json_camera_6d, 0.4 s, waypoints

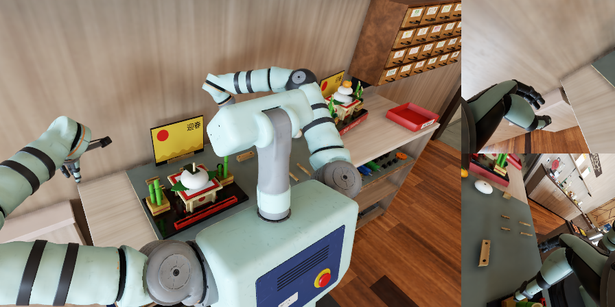R 33 -77 1048, -8 80 60, 97 20 -14, 81, tips 13 -9 104, 18 88 105, 4 88 106. L -418 59 746, -5 78 62, 79 41 -45, 22, tips 13 -22 105, 20 -57 105, 5 -57 105. Base. Camera 1584, 5 -78 -62
{"right": {"position": [0.033, -0.077, 1.048], "rotation": [0.226, -0.573, 0.788, 0.971, 0.196, -0.136], "gripper": 0.081, "thumb": [0.013, -0.009, 0.104], "index": [0.018, 0.088, 0.105], "middle": [0.004, 0.088, 0.106]}, "left": {"position": [-0.418, 0.059, 0.746], "rotation": [0.607, -0.467, 0.642, 0.793, 0.410, -0.451], "gripper": 0.022, "thumb": [0.013, -0.022, 0.105], "index": [0.020, -0.057, 0.105], "middle": [0.005, -0.057, 0.105]}, "base": [0.000, 0.000, 0.000]}

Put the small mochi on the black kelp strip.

{"right": {"position": [0.121, -0.108, 1.131], "rotation": [-0.321, -0.591, 0.740, 0.945, -0.151, 0.289], "gripper": 0.081, "thumb": [0.013, -0.009, 0.104], "index": [0.018, 0.088, 0.105], "middle": [0.004, 0.089, 0.106]}, "left": {"position": [-0.418, 0.059, 0.746], "rotation": [0.607, -0.467, 0.643, 0.793, 0.410, -0.451], "gripper": 0.022, "thumb": [0.013, -0.022, 0.105], "index": [0.020, -0.056, 0.105], "middle": [0.005, -0.057, 0.106]}, "base": [0.000, 0.001, 0.000]}
